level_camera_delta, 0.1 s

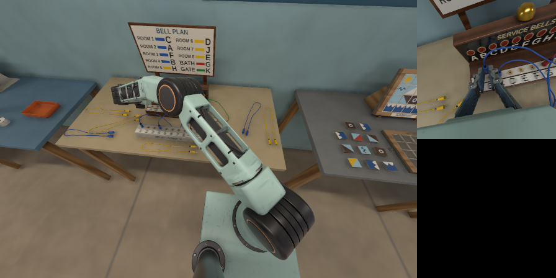R -328 570 656, 8 69 72, 99 0 -11, 13. Base. Camera 686, 0 84 55, 100 0 0

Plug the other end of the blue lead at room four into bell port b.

R501516500501500500487 B500500500
